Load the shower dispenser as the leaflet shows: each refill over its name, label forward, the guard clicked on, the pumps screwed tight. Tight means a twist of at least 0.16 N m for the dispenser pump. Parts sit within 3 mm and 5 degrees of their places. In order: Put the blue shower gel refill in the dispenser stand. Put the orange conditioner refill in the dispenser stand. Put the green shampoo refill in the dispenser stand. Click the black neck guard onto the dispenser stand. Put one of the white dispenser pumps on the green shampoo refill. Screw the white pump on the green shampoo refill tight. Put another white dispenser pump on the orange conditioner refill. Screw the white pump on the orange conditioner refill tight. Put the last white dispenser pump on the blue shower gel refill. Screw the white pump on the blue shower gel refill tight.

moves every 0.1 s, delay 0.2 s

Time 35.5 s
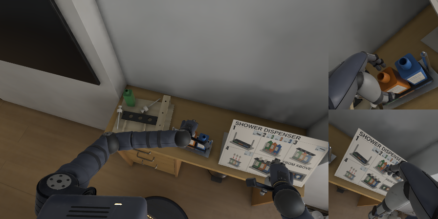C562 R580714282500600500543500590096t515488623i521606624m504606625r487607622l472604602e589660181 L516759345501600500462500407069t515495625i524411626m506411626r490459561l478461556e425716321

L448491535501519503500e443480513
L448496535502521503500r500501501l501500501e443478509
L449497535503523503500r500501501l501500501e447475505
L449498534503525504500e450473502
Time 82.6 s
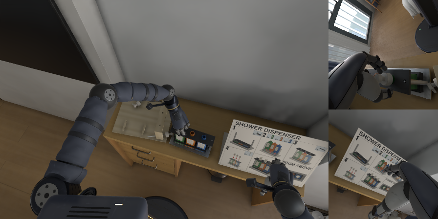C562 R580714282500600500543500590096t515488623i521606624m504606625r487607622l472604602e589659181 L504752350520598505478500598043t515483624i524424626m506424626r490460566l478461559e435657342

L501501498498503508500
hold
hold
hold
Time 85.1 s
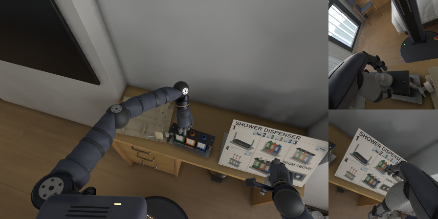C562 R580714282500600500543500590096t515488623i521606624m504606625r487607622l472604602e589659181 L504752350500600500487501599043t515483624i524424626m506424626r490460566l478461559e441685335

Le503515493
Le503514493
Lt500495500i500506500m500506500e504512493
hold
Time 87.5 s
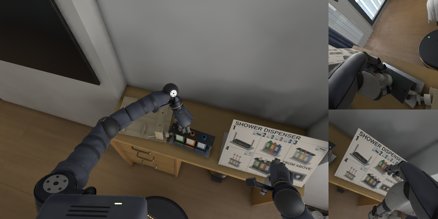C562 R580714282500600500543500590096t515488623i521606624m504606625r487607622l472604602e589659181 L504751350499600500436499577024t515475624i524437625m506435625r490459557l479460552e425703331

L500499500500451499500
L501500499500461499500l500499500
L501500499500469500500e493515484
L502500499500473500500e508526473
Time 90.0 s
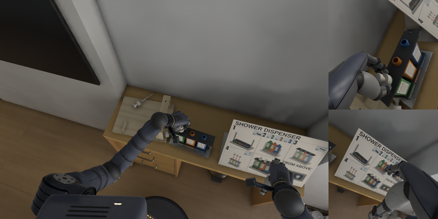C562 R580714282500600500543500590096t515488623i521606624m504606625r487607622l472604602e589659181 L504753350501600500415500448023t515474624i524436625m506435625r489457556l478458551e425735293

Lt501485496i499507498
Lt501483495i499508498m500509497
Lt501481495i499509498m500510497
Lt501483496i499508498m500509497
Lt500493498i499503499m500504498
Lt500501500i500499500m500500499
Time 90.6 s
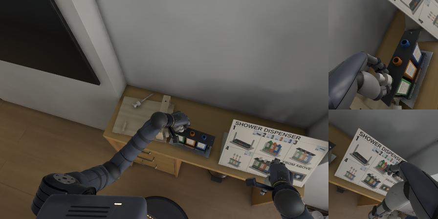C562 R580714282500600500543500590096t515488623i521606624m504606625r487607622l472604602e589659181 L504752350501600500415500448023t515473624i524436625m506435626r489457556l478458551e425735293

Lt500502500i500498500m500498500
Lt500503500i500497500m500497500
Lt500504500i500496500m500496500
Lt500508500i500491500m500491500r500501502l500501501
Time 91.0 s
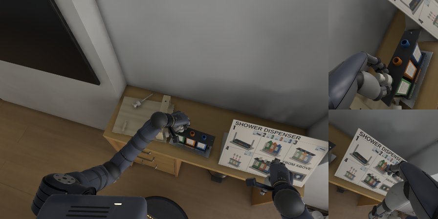C562 R580714282500600500543500590096t515488623i521606624m504606625r487607622l472604602e589659181 L504752350501600500415500448026t515476624i524435625m506433625r489457556l478458551e425735293

L500500500500505500500t500505500i500492500r500501504l501502505
L501500501500513501500i500494500l500501503
L501500501501526501500r500501506l501501505e479486534
L500500501500538500500l500500503e472477547
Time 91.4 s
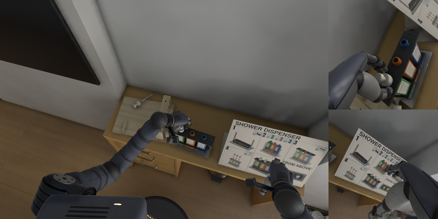C562 R580714282500600500543500590096t515488623i521606624m504606625r487607622l472604602e589659181 L504752349501600500413500450041t515482624i524426625m506425626r490458558l478459553e424734294

L497501502499545500500r500501504
L498500501499548500500r500500502l500500502
L500500499499548499500r500500502
L501499499499548499500e516468533
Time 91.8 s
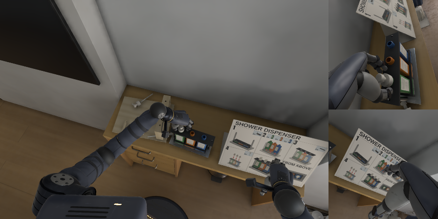C562 R580714282500600500543500590096t515488623i521606624m504606625r487607622l472604602e589659181 L504752350499600501401499489044t515482624i524424625m506423626r490459564l478460557e418726310

L501499499499548500500l501501501
L499499501499548500500e528462528
L500500500499548500500e532457525
L500499501500547500500e537455520
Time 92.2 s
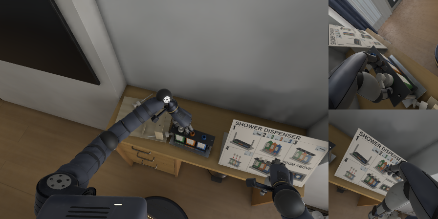C562 R580714282500600500543500590096t515488623i521606624m504606625r487607622l472604602e589659181 L504752350500600501423499564044t515483624i524424625m506423626r490459566l478460559e425714323

L500499501500541500500
L499499500500533500500
L499499499500521500500
L499499500500509500500
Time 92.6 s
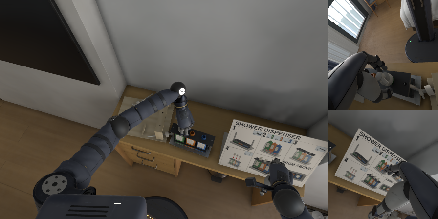C562 R580714282500600500543500590096t515488623i521606624m504606625r487607622l472604602e589659181 L504752350500600500479500598044t515483624i524424625m506423626r490459566l479461560e440697330

hold
hold
hold
hold
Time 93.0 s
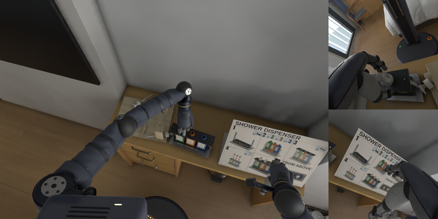C562 R580714282500600500543500590096t515488623i521606624m504606625r487607622l472604602e589659181 L504752350500600500498500600044t515483624i524424625m506423626r490459566l479461560e446693329

hold
L501501500
hold
hold
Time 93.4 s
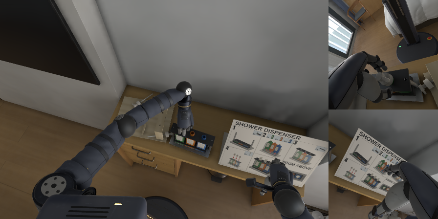C562 R580714282500600500543500590096t515488623i521606624m504606625r487607622l472604602e589659181 L504752350500600500498500600044t515483624i524424625m506423626r490459566l479461560e446693329

L499500500t500499500i500502500m500502500
Lt500495500i500505500m500506500
L499501500i500505500
Li500505500m500506500
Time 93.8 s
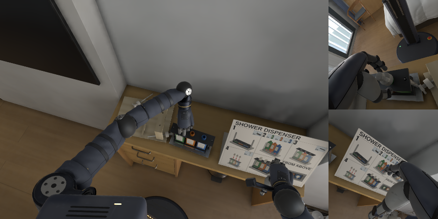C562 R580714282500600500543500590096t515488623i521606624m504606625r487607622l472604602e589659181 L504752350500600500498500600042t515482624i524425625m506425626r490459566l479461560e446693329

L499500500t500497500i500505500m500506500
Lt500497500i500505500m500506500
Lt500497500i500505500m500506499
L500500500500499500500t500496500i500505500m500501499
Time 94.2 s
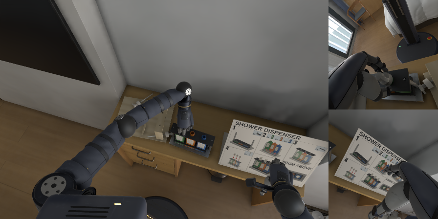C562 R580714282500600500543500590096t515488623i521606624m504606625r487607622l472604602e589659181 L504753350500600500498500600031t515478624i524431625m506432626r490459566l479461560e446693329

L500498500t500501500i499506500
L500497500t500496499i499502499m500503499
L500496500500499500500t501489497i499505498m500507498r500500498l500500498
L500497500500497500500t501488497r500500497l501500497e495497503
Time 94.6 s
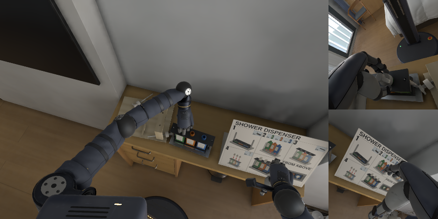C562 R580714282500600500543500590096t515488623i521606624m504606625r487607622l472604602e589659181 L504752350500600500497500600026t515477624i524436626m506434625r490459566l479461560e446694329

L499498500500492500500t501487497i499506498e489499506
L499498500500486500500t501487497m500506498r500500497l501499497
L499499500499483500500t501486497r500500497
L500500500500480500500i499506498m499507498l500500498
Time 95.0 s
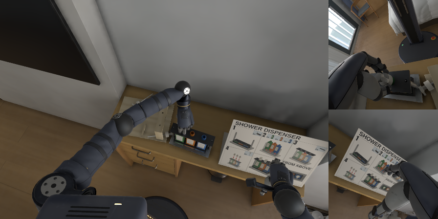C562 R580714282500600500543500590096t515488623i521606624m504606625r487607622l472604602e589659181 L504751350500600500489500599024t515475624i524436625m506436625r490460563l479461557e443693331

L500501500500474500500i499507498r500500497l500500498
L500500500500466499500t501485496m499508497l500500498
L499500500500458499500t501484496i499508498r500499497l500499498
L499500500500453500500t501482495m500509496l500499498
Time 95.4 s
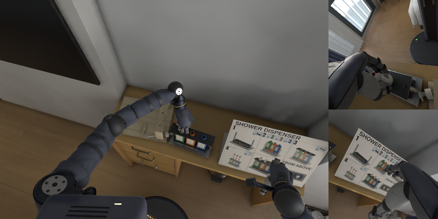C562 R580714282500600500543500590096t515488623i521606624m504606625r487607622l472604602e589659181 L504751350499600500461500592023t515474624i524436625m506436625r490460560l479460554e433698332

L499500500500450500500i498509497r500499498
L500500499501450499500r500499498l500499499e462524483
L500500499501450499500
L500500499500452499500r500499499e480521481
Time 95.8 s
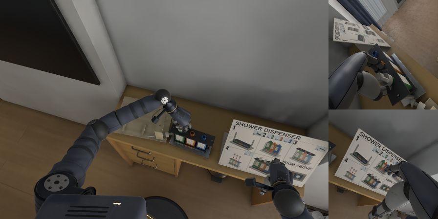C562 R580714282500600500543500590096t515488623i521606624m504606625r487607622l472604602e589659181 L504751350499600500408499540023t515474624i524436625m506437625r490459557l478459552e415706330

L502499499500462499500e499529473
L503499499501472500500e522544455
L501500500501477501500e537547445
L499502500500481501500e535535451
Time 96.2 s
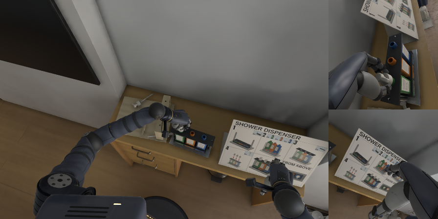C562 R580714282500600500543500590096t515488623i521606624m504606625r487607622l472604602e589659181 L504751350501600500402501480023t515474624i523436625m506437625r490458556l478458551e406717321

L499502499500486501500e528520464
L499501500500493501500
L499501500
hold
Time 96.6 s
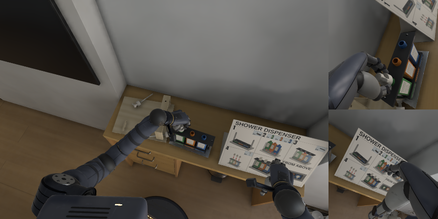C562 R580714282500600500543500590096t515488623i521606624m504606625r487607622l472604602e589659181 L504751350501600500410501456023t515474624i523436625m506437625r490458556l478458551e419731302

hold
hold
L501501499
L501503499500501500500
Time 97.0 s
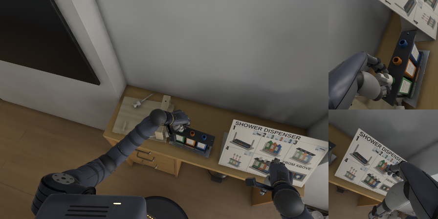C562 R580714282500600500543500590096t515488623i521606624m504606625r487607622l472604602e589659181 L504751350500600500410500456023t515474624i523436625m506437625r490458556l478458551e420732300

L500505500
L499505500500501500500
L499504500500502500500
L500502500500504500500
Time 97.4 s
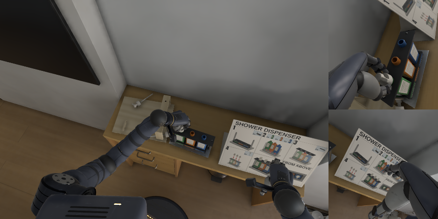C562 R580714282500600500543500590096t515488623i521606624m504606625r487607622l472604602e589659181 L504752350500600500410500457023t515474624i523436625m506437625r490458556l478458551e420732300

L500501500500508500500
L500501499500519500500t500481495i499508498r499499500
L499502500500532500500e489484529
L499502500499544501500
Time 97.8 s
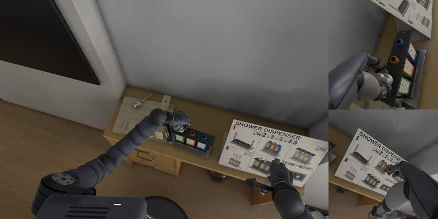C562 R580714282500600500543500590096t515488623i521606624m504606625r487607622l472604602e589659181 L504753350500600500406501466023t515474624i523437625m506437624r490458556l478458551e419731301

L498502501499549501500
L499502501499543500500
L499501500499532499500
L499501500500518500500
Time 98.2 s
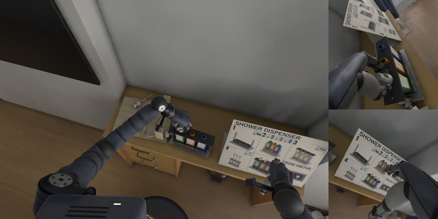C562 R580714282500600500543500590096t515488623i521606624m504606625r487607622l472604602e589659181 L504753350500600500404500527022t515474624i524436625m506436625r489457556l478458551e418723314

hold
L499501500500501500500
hold
Lt500487496i499507498m500507497
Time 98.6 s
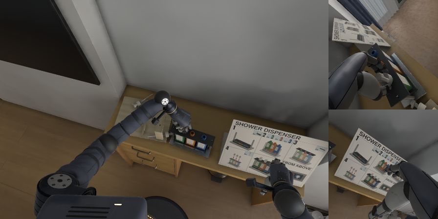C562 R580714282500600500543500590096t515488623i521606624m504606625r487607622l472604602e589659181 L504753350500600500412500548023t515474624i524436625m506436625r489457556l478458551e422718319

Lt500495499i500502499m500502499
L500500500t500501500i500499500m500499500
L500499500t500502500i500498500m500498500
L500497500499500499500t500503500i500497500m500497500
L500490500496501494500t500504500i500496500m500496500
L500483500494500488500t500511500i500487500m500487500r500502503l501502502
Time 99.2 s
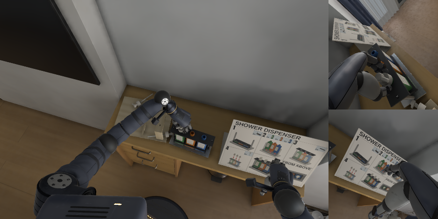C562 R580714282500600500543500590096t515488623i521606624m504606625r487607622l472604602e589659181 L504753350500600500412500548027t515476624i524434625m506434625r489457556l478458551e422718319

L500480499493500485500i500488500m500488500r501503504l500501503
L502481500493500485500t500506500r500502507l501502505
L509488506495499490500i500497500l500500504
L517496511498498496500r500500504l500500502e512491508
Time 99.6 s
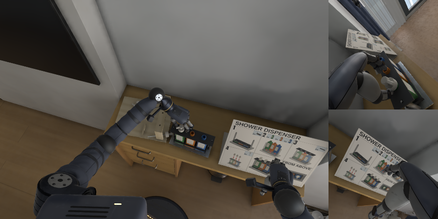C562 R580714282500600500543500590096t515488623i521606624m504606625r487607622l472604602e589659181 L505746349517598491414519548049t515486624i524422625m506422625r490460560l478460554e420719318

L522500507499498500500l500500502e511488510
L523501499500497501500r500500502e507491508
L519501489500497500500e501497502
L512499482501497499500l501500501e496505496
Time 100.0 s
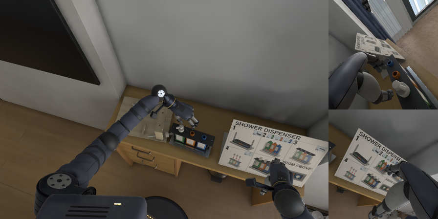C562 R580714282500600500543500590096t515488623i521606624m504606625r487607622l472604602e589659181 L512744352523597487414526545052t514487624i524420625m506420625r490460565l478460558e423716321

L502500478500497499500e489511491
L493500478500497500500
L485501484500498500500l500501501
L480501491500498500500
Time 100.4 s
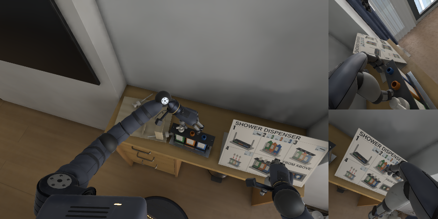C562 R580714282500600500543500590096t515488623i521606624m504606625r487607622l472604602e589659181 L516744344524597489412526541052t515487624i524420625m506420625r490460566l479460559e422718320

L478501502500498500500
L479500510500497500500
L486500518
L494500523499498500500
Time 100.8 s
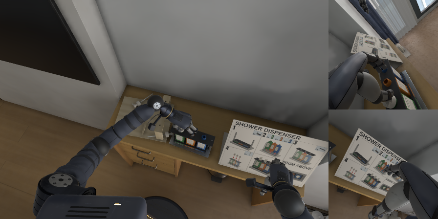C562 R580714282500600500543500590096t515488623i521606624m504606625r487607622l472604602e589659181 L508744342524597490411526538051t515487624i524420625m506420625r490460566l478461560e413721317

L505500524500497500500m501499501
L513501520500497500500t499502501
L520501512500498500500
L523500503500498500500t497501500
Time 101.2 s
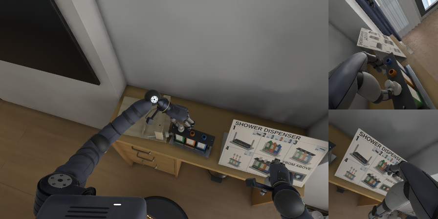C562 R580714282500600500543500590096t515488623i521606624m504606625r487607622l472604602e589659181 L507744351524597491410526534051t517486624i524420625m506420625r490460566l478461560e413719319

L522500492501497500500
L517500484501497500500t497498500
L508500478500498500500t499495500
L499500477500498500500
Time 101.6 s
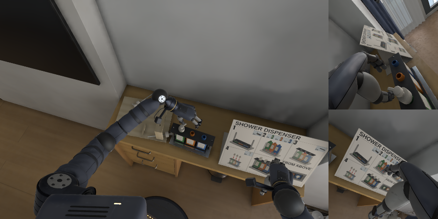C562 R580714282500600500543500590096t515488623i521606624m504606625r487607622l472604602e589659181 L516745351524597492408526531057t514491624i524420625m507419626r490460566l478461560e420717321

L488501480500497500500t503494500
L480501486500497500500t505497500e479512487
L476501496500497500500t505499500
L477501506t505502500
